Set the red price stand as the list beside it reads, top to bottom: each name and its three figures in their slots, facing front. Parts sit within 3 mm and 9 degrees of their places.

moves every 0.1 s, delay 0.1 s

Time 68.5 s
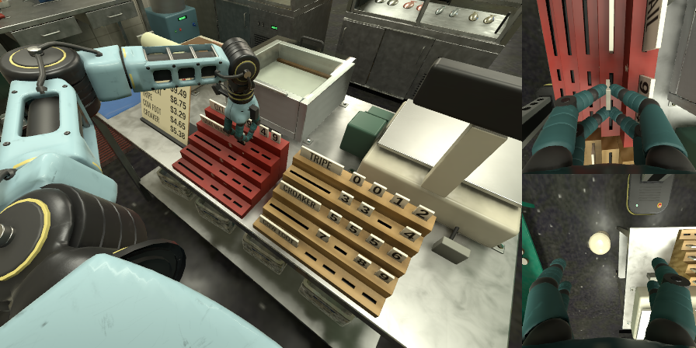C550 R636564228500600500423500564112t519434631i519566631m481566631r481434631e598519162 L491610383496599516564490576000t519507631i519491631m481495630r481506630e428546336 E539550

L498502501
hold
hold
hold
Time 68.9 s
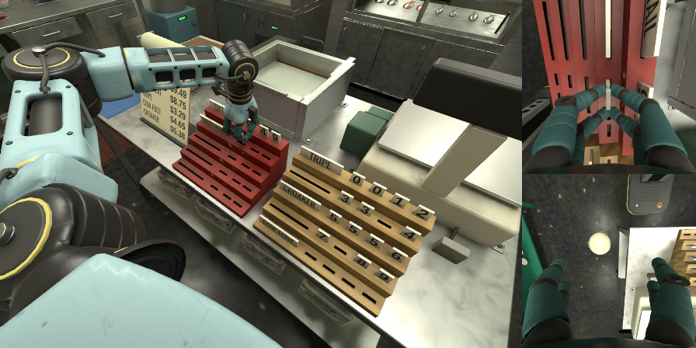C550 R636564228500600500423500564112t519434631i519566631m481566631r481434631e598519162 L491611384496598517564490576000t519507631i519491631m481495630r481506630e428546336 E539550

L499500500e504496502
L500502501
L501503502
L502504501
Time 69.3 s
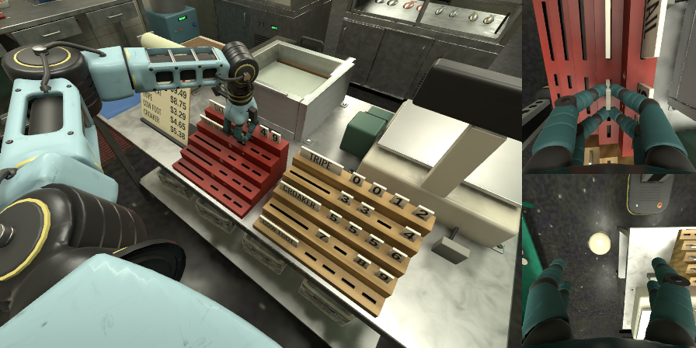C550 R636565228500600500423500564112t519434631i519566631m481566631r481434631e598519162 L491612384496598517564490576000t519507631i519491631m481495630r481506630e428546336 E539550

L502505500499500500500
L500506499497501497500
L498506500495501494500
L497506501494501492500
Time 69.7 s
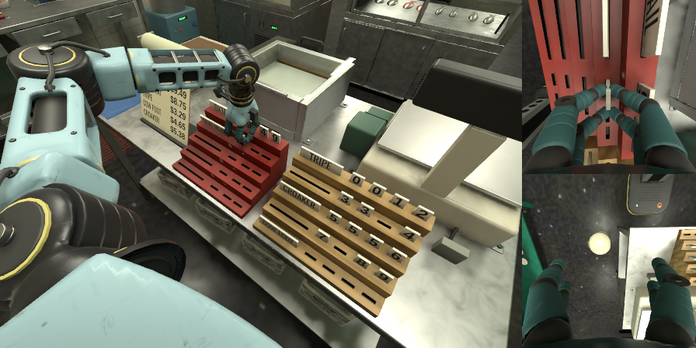C550 R636565228500600500423500564112t519434631i519566631m481566631r481434631e598519162 L492614385498599514564490576000t519507631i519491631m481495630r481506630e429546336 E539550

L496506502493501492500
L496505502495500493500
hold
hold
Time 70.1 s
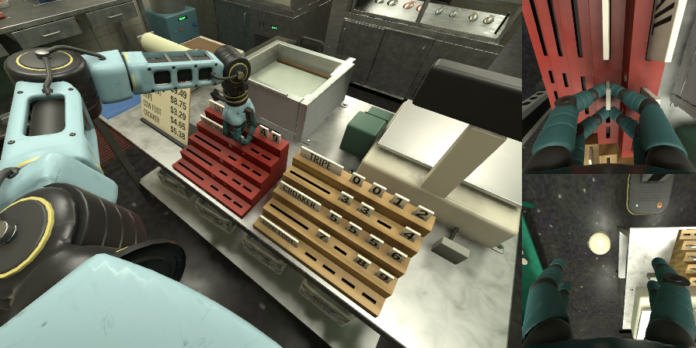C550 R636565228500600500423500564112t519434631i519566631m481566631r481434631e598519162 L491615385505600508564491576000t519507631i519491631m481495630r481506630e428547336 E539550

hold
hold
Lt500491496i500515493m500512494r500488494
L499499499501500499500t500497499i500505498m500504498r500496498
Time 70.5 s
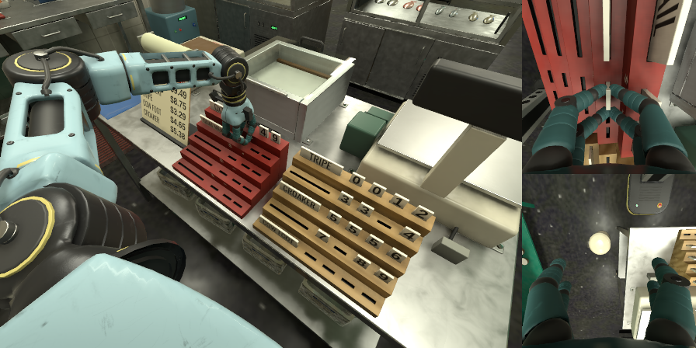C550 R636565228500600500423500564112t519434631i519566631m481566631r481434631e598519162 L491616385506600508564490577000t519507631i519491631m481495630r481506630e427548335 E539550

L499497498503500497500t500501500i500499500m500499500r500501500
L499495498505500496500t500503500i500497500m500497500r500503500
L498489498505500496500t500506500i500495500m500494500r500505500
L499484496t500509499i500493499m500492500r500507500
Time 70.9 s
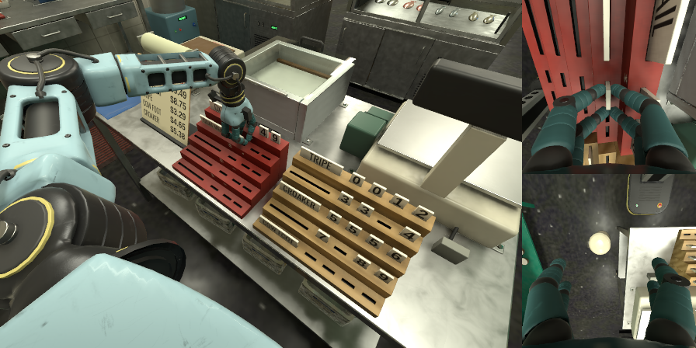C550 R636565228500600500423500564112t519434631i519566631m481566631r481434631e598519162 L491614385509599512563485576007t519510631i519487631m481492630r481509630e424548334 E539550

L503480486t500507500i500495500r500507501
L510481474t500503500i500498500m500495501
L521487459
L532494448500500500500t500496500i500504500m500501500r500499500
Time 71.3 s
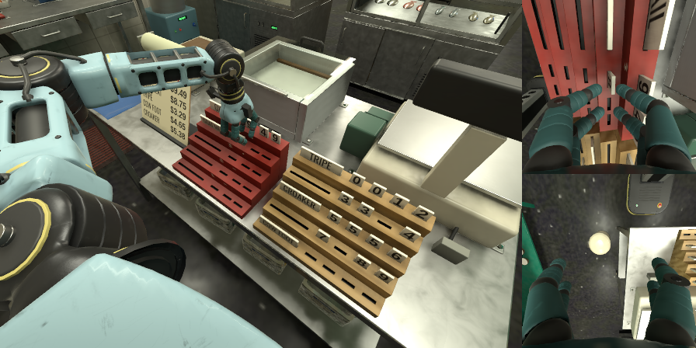C550 R636565228500600500423500564112t519434631i519566631m481566631r481434631e598519162 L493609381511599513563483576017t519517631i519483631m481486631r481515631e422548332 E539550

L539501442t500497499i500506498m500506498r500494498
L543506439500501499500t500497500i500503500m500502500r500498500e517493510
L545509439t500496499i500507498m500507498r500493498
L545510439500500499500t500501501i500499501m500499501r500501501
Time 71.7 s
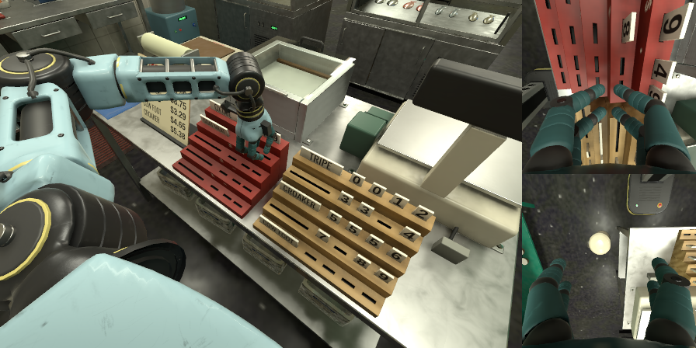C550 R636565228500600500423500564112t519434631i519566631m481566631r481434631e598519162 L506610361511598514563482575009t519513631i519488631m481489630r481512630e426546335 E539550

L545510438500500499500t500500501i500499501
L545511438t500501501m500497501
L546510437e552491518
L546511438500500498500e561490515
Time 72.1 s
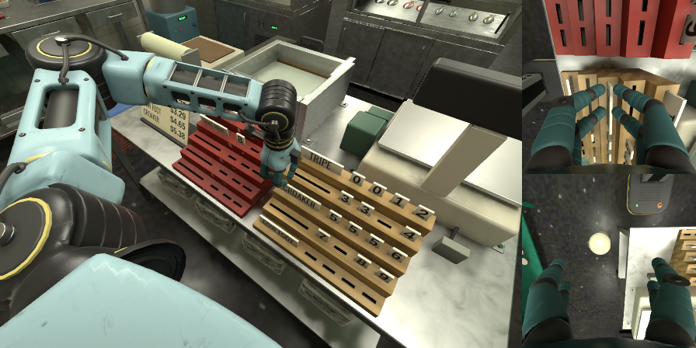C550 R636564228500600500423500564112t519434631i519566631m481566631r481434631e598519162 L521613341511598515563481575010t519513631i519487631m481488631r481512631e440543340 E539550

L546512438
L545514439
L542516444500501499500
L538518451
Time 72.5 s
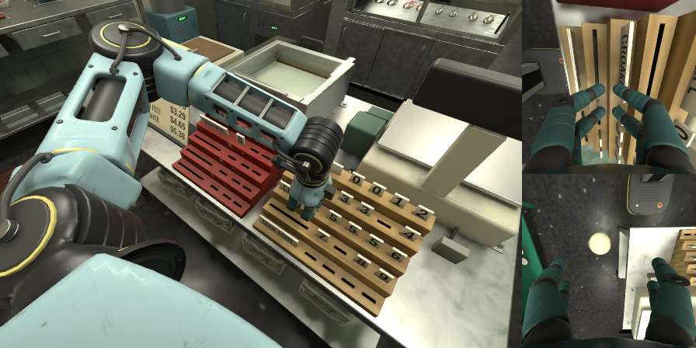C550 R636565228500600500423500564112t519434631i519566631m481566631r481434631e598519162 L533616325512598516563480575010t519513631i519487631m481487631r481513631e455541343 E539550

L529519465
L520519478
hold
L504507496500500498500
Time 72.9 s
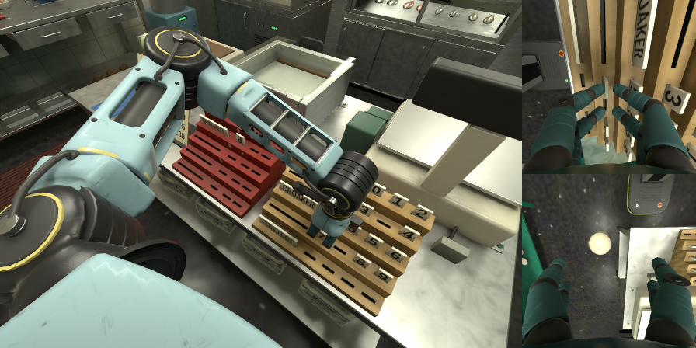C550 R636565228500600500423500564112t519434631i519566631m481566631r481434631e597519162 L542623314512598516563480575010t519513631i519487631m481487631r481513631e473544342 E539550

L500503499
L499501499500500499500
hold
hold
L498507501
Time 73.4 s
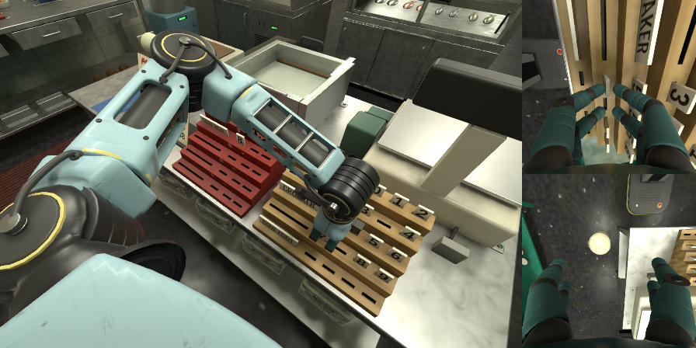C550 R636565228500600500423500564112t519434631i519566631m481566631r481434631e598519162 L543623313513598516563479575010t519513631i519487631m481487631r481513631e474545342 E539550

L498515501
L497520501500499500500e504507500
L498519500
L498513500
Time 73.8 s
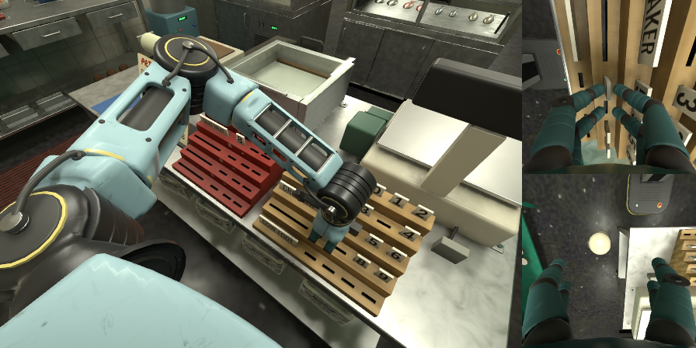C550 R636565228500600500423500564112t519434631i519566631m481566631r481434631e598519162 L543628314513598516563480575010t519513631i519487631m481487631r481513631e475547342 E539550

hold
hold
Lt500494500i500506500m500505500r500495500
L498500499
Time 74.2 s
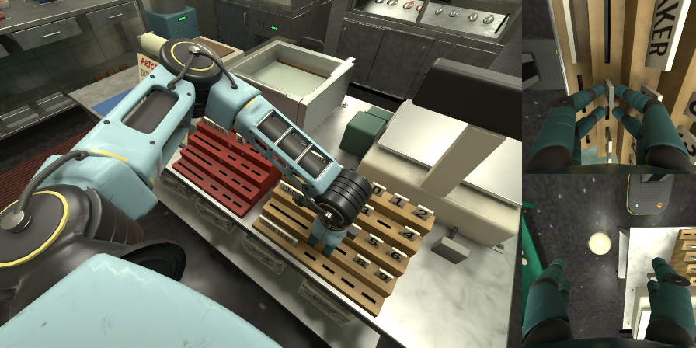C550 R636565228500600500423500564112t519434631i519566631m481566631r481434631e598519162 L543630314513598516562480575010t519513631i519487631m481487631r481513631e475548342 E539550

Lt500494500m500505500r500494500
Lt500499499i500501499m500505500r500494500
Lt500496498i500506497m500503498r500496498
Lt500491496i500514494m500510495r500490495
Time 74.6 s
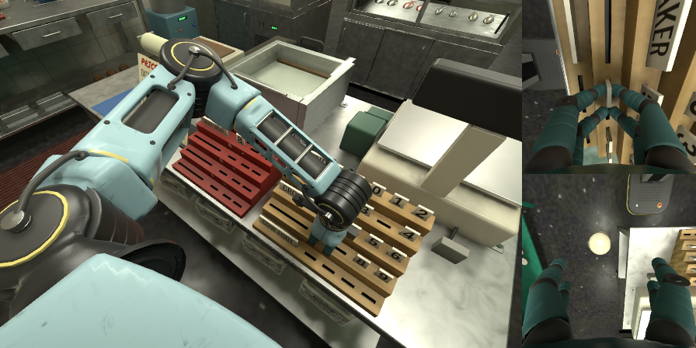C550 R636565228500600500423500564112t519434631i519566631m481566631r481434631e598519162 L543630313513598516562479575003t519509632i519490632m481492631r481507631e475548342 E539550

Lt500487494i500520490m500516491r500484491
Lt500486493i500522489m500517490r500483490
Lm500517491
hold
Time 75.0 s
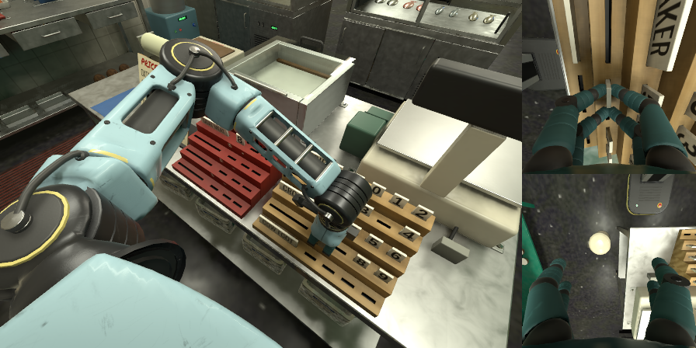C550 R636565228500600500423500564112t519434631i519566631m481566631r481434631e598519162 L543631313513598516562480575000t519507631i519491631m481494630r481505630e475548342 E539550

Lt500487494
hold
L498498500
L498490499
L496480498
L492470499500500501500
L486465502500500502500
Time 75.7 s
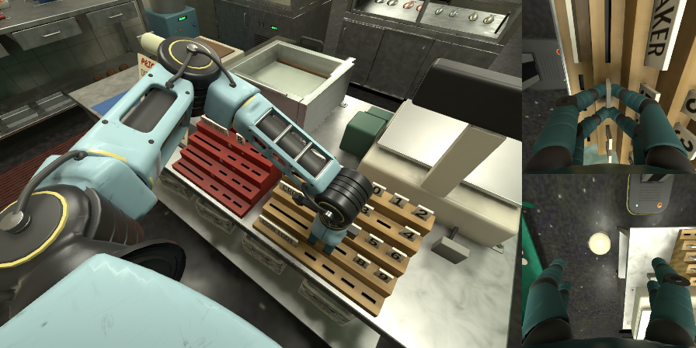C550 R636565228500600500423500564112t519434631i519566631m481566631r481434631e598519162 L542627313513598516562479575000t519507631i519491631m481494630r481505630e474545342 E539550

L477464515500500503500
L469465528500500503500
L464470541500500504500e449487500
L461476550500500504500e446492497
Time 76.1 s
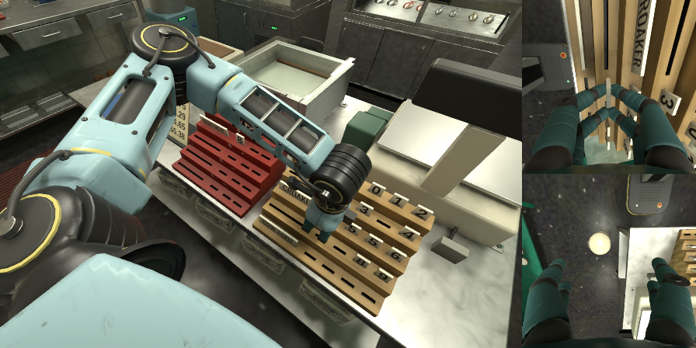C550 R636565228500600500423500564112t519434631i519566631m481566631r481434631e598519162 L535616318511598516563481575000t519507631i519491631m481494630r481505630e461541343 E539550

L461482555500500505500e448496495
L461485557500499505500
L461487558500499505500
L461488558501499505500
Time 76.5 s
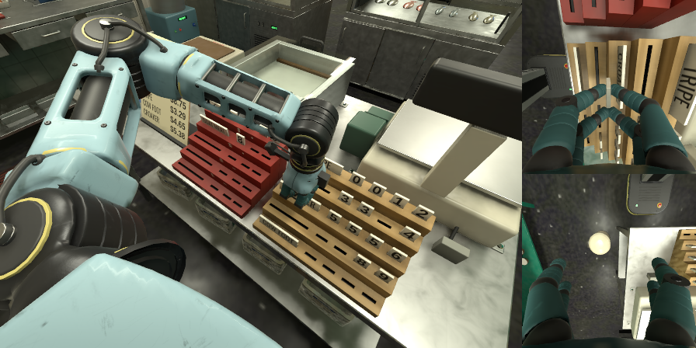C550 R636565228500600500423500564112t519434631i519566631m481566631r481434631e598519162 L524610335506599516563484576000t519507631i519491631m481494630r481505630e445540341 E539550

L461488558501499505500
L460489559501500505500
L461491559501500505500
L462495559e483502493
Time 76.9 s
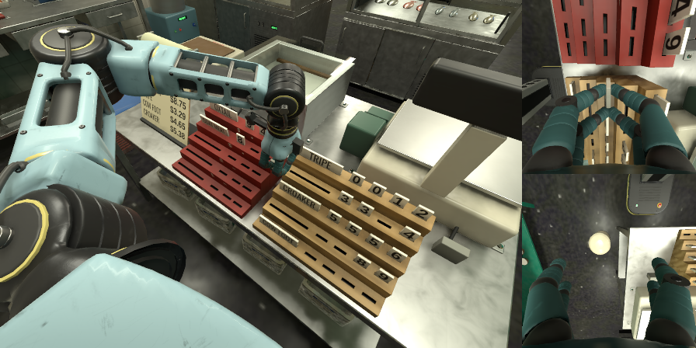C550 R636565228500600500423500564112t519434631i519566631m481566631r481434631e598519162 L513606354501599516564487576000t519507631i519491631m481494630r481505630e435542339 E539550

L468503554501499504500
L474510547501499504500
L483515534
L491516522501500503500
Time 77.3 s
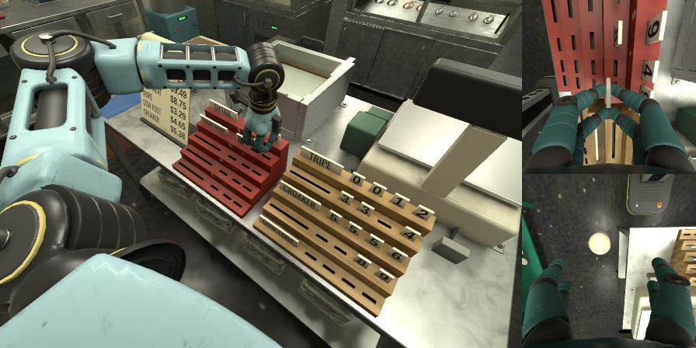C550 R636565228500600500423500564112t519434631i519566631m481566631r481434631e598519162 L504606369498599516564489576000t519507631i519491631m481494630r481505630e433543338 E539550

L496512511
hold
hold
hold
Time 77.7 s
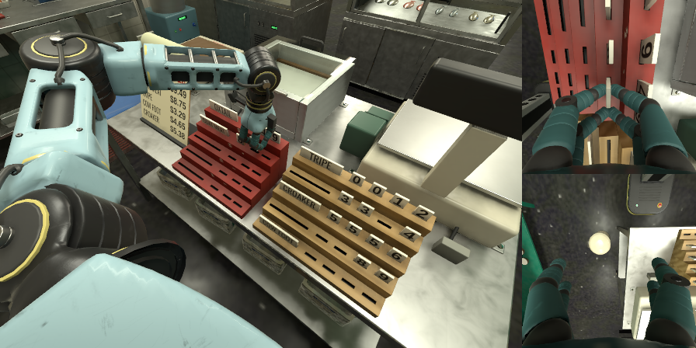C550 R636565228500600500423500564112t519434631i519566631m481566631r481434631e598519162 L502611375495599517564490576000t519507631i519491631m481494630r481505630e434544338 E539550

hold
hold
L500501500
L501503501499500500500
L501505500
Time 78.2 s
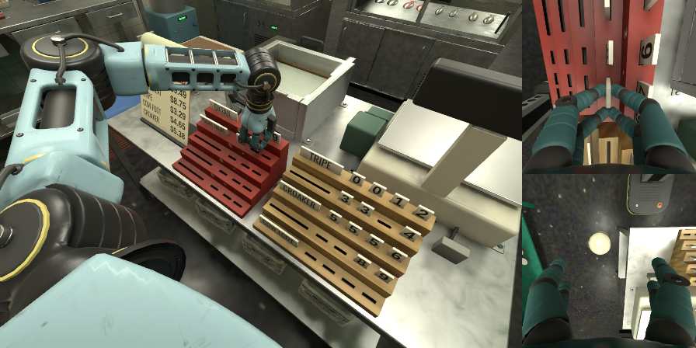C550 R636565228500600500423500564112t519434631i519566631m481566631r481434631e598519162 L502611375495598517564490576000t519507631i519491631m481494630r481505630e434544338 E539550

L502506499
L501506499498500498500
L499506500496500495500
L497505501494500493500
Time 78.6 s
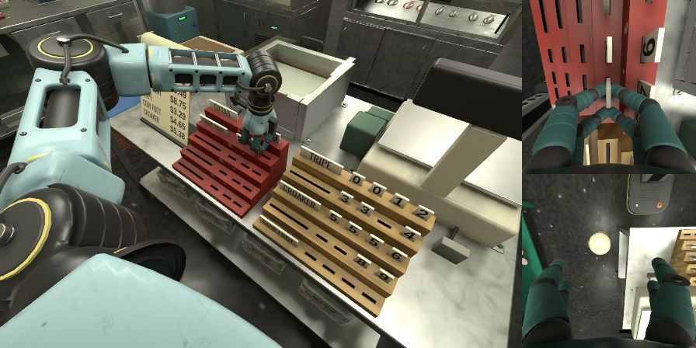C550 R636565228500600500423500564112t519434631i519566631m481566631r481434631e598519162 L503613375496599515564491576000t519507631i519491631m481494630r481505630e435544339 E539550

L496506502493500491500
L496505502494501492500
L497503502496501494500
hold
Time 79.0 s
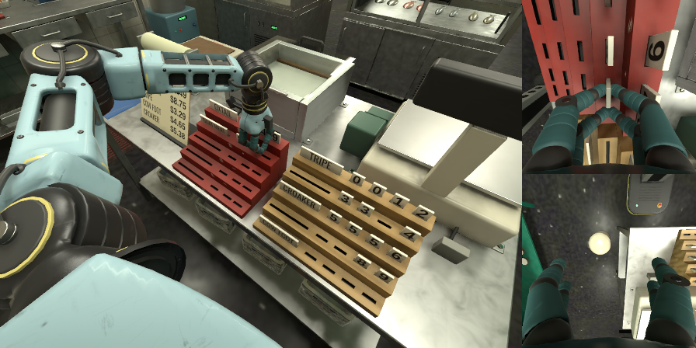C550 R636564228500600500423500564112t519434631i519566631m481566631r481434631e598519162 L502615376505600507564491577000t519507631i519491631m481494630r481505630e432546338 E539550

hold
L499500499
hold
hold
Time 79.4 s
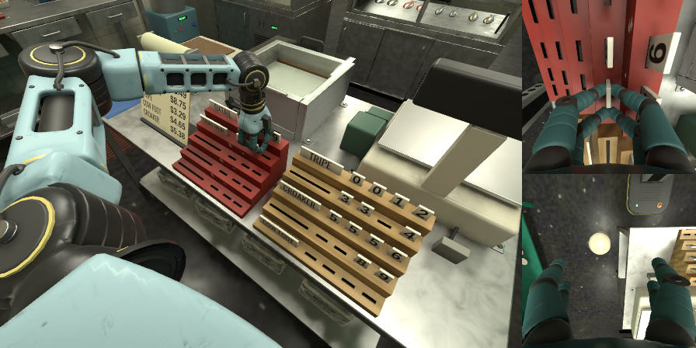C550 R636565228500600500423500564112t519434631i519566631m481566631r481434631e598519162 L502615376506600507564491576000t519507631i519491631m481494630r481505630e432546338 E539550

Lt500492497i500515494m500511495r500489495
L499499499501500499500t500498499i500503499m500503499r500497499
L499497499503500497500t500502500i500498500m500498500r500502500
L498495498505500495500t500504500i500496500m500496500r500504500
L498489498505500496500t500507500i500494500m500494500r500507500
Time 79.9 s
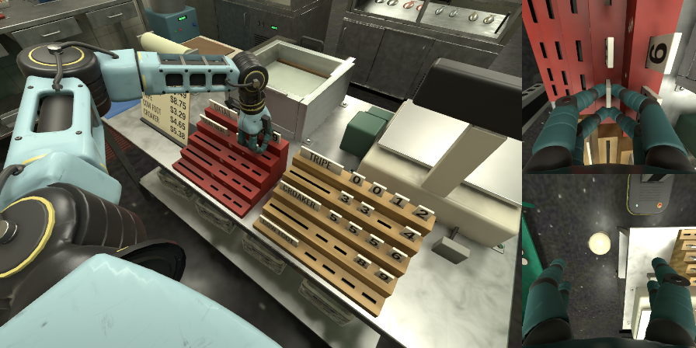C550 R636565228500600500423500564112t519434631i519566631m481566631r481434631e598519162 L502615376507599508564490576003t519508631i519489632m481493630r481506631e431546337 E539550

L499484496t500507499i500494499m500493500r500508500
L504480488t500505500i500496500m500494501
L510479478t500502500i500499499
L522484465501500499500r500502501
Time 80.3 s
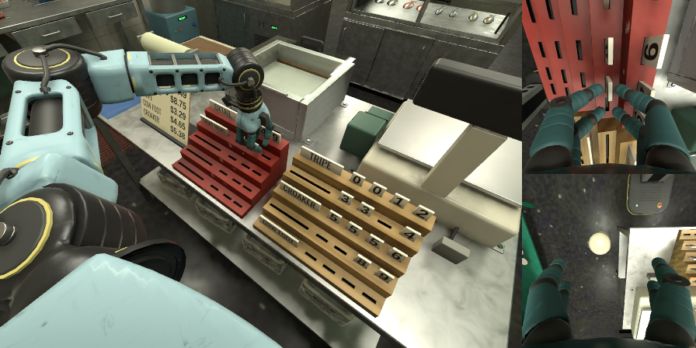C550 R636565228500600500423500564112t519434631i519566631m481566631r481434631e598519162 L503610374511599512563484576016t519516631i519484631m481486631r481514631e428546335 E539550

L532490455t500499500i500501499r500501500
L541496449t500496499i500507498m500506498r500495498e525490511
L545500447501500499500t500497500i500503500m500502500r500498500e533487513
L547503447t500496499i500506498m500507498r500493498
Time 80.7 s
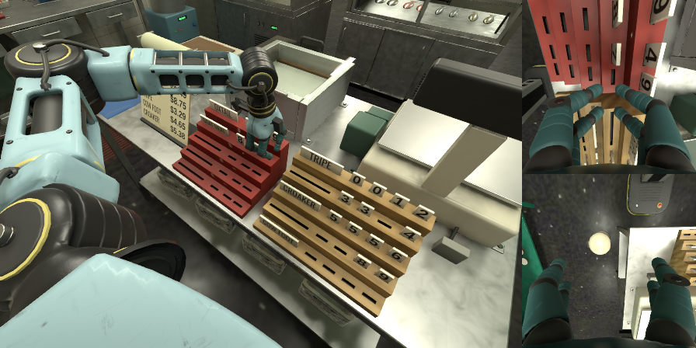C550 R636565228500600500423500564112t519434631i519566631m481566631r481434631e598519162 L513607361511598513563483576012t519514631i519486630m481487630r481513630e433543338 E539550

L548504446t500501501i500498501m500499501r500502501
L548505446500500499500t500496499i500506498m500506498r500495498
L548505446500500499500t500501500i500498501m500497501r500502501
L548506447501500499500
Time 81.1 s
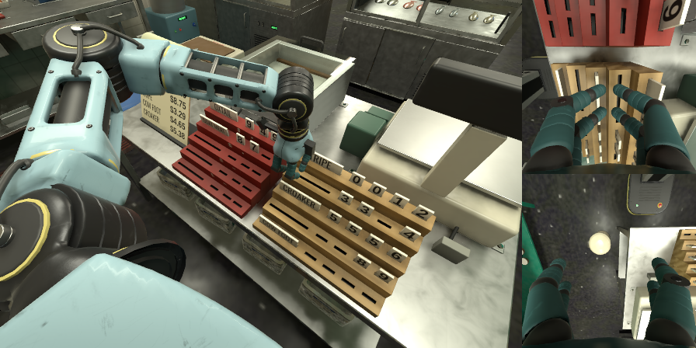C550 R636564228500600500423500564112t519434631i519566631m481566631r481434631e598519162 L528608344511598515563482576006t519512631i519489630m481490630r481511630e448540342 E539550

L548508448t500502501e561494504
L545511453i500498501m500498501e560496500
L539514460500500498500
L529516472
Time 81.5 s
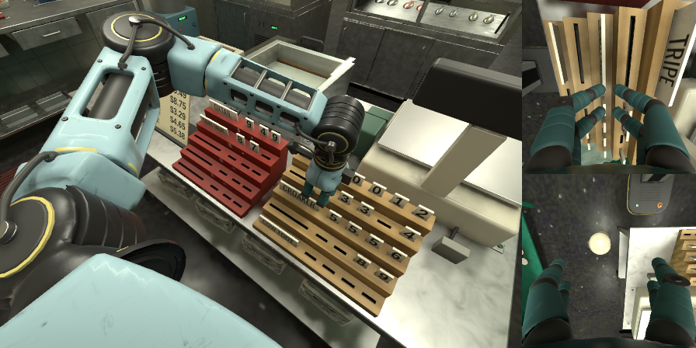C550 R636565228500600500423500564112t519434631i519566631m481566631r481434631e598519162 L542611328511598516563481576010t519513631i519487631m481487631r481512631e467539342 E539550

L519515483
L509511492
L503506497
hold
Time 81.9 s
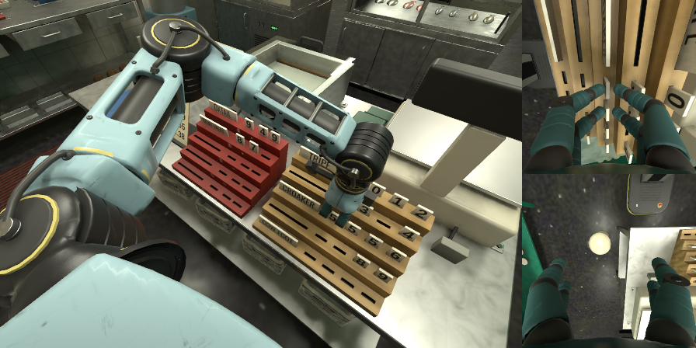C550 R636565228500600500423500564112t519434631i519566631m481566631r481434631e598519162 L549616322513598516562480576010t519513631i519487631m481487631r481512631e474540342 E539550

hold
hold
L499507500501501500500
L499514501
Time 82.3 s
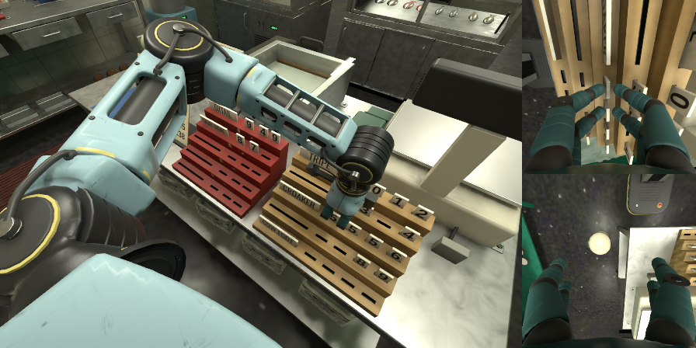C550 R636565228500600500423500564112t519434631i519566631m481566631r481434631e598519162 L549617322513598516562480575010t519513631i519487631m481487631r481512631e474541342 E539550

L498519501
L498518501
L498513500
hold
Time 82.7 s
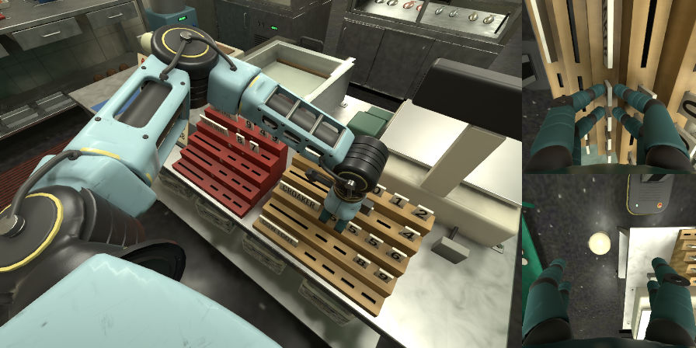C550 R636565228500600500423500564112t519434631i519566631m481566631r481434631e598519162 L549622323513598516563479575010t519513631i519487631m481487631r481512631e475543342 E539550

hold
Lt500495500i500505500m500505500r500496500
hold
L498500500t500495500i500505500m500505500
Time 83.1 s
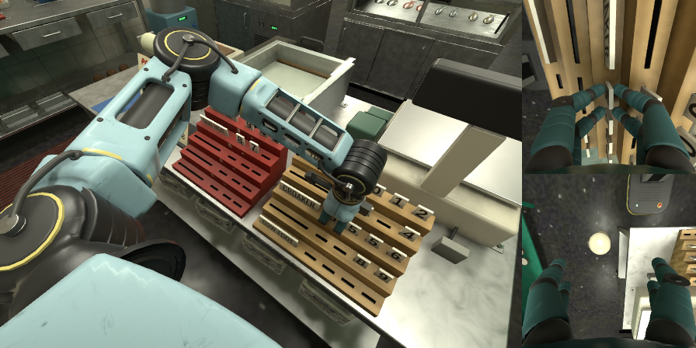C550 R636565228500600500423500564112t519434631i519566631m481566631r481434631e598519162 L549623323513598516563479575006t519511631i519488631m481489631r481511631e475544342 E539550

Lt500499500i500501500m500506500r500496500
Lr500496501
hold
Lt500496498i500505498m500504498r500497498
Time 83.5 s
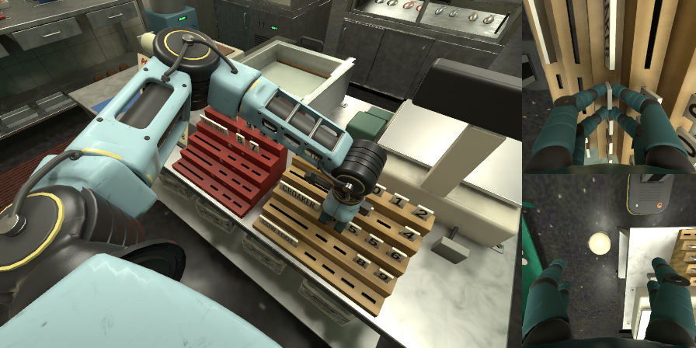C550 R636565228500600500423500564112t519434631i519566631m481566631r481434631e598519162 L549623323513598516563479575004t519510632i519489632m481494632r481508631e475544342 E539550

Lt500491496i500513495m500511494r500490494
Lt500487494i500519491m500518490r500484490
Lt500487494i500520490m500518489r500482490
Lr500483491
